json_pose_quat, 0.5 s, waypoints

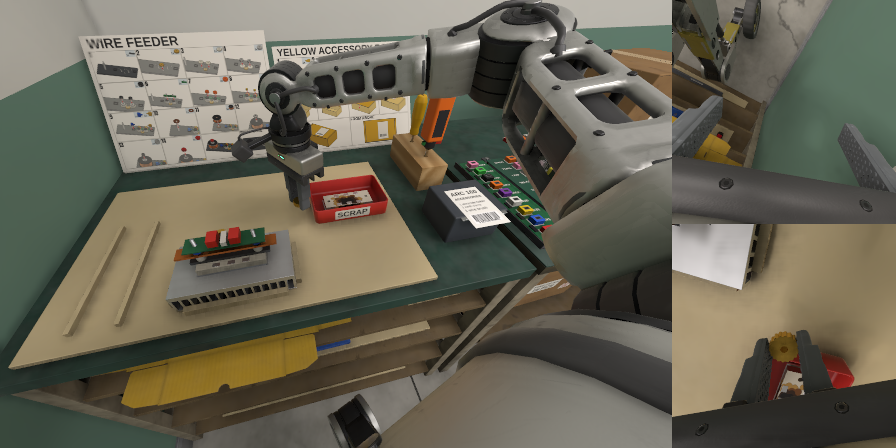R 494 -179 84, 0 0 -100, 98 22 0, 25. L 20 375 246, 0 0 -100, 0 100 0, 110. Base. Head -30 45. Camera 110 -41 409, 61 -36 -70, -51 -86 0
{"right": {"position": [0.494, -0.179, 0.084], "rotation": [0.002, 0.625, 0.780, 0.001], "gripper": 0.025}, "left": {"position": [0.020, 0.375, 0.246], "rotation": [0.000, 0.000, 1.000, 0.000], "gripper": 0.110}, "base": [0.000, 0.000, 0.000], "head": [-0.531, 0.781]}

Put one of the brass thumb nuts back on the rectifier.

{"right": {"position": [0.450, -0.112, 0.152], "rotation": [0.002, 0.626, 0.780, -0.001], "gripper": 0.000}}
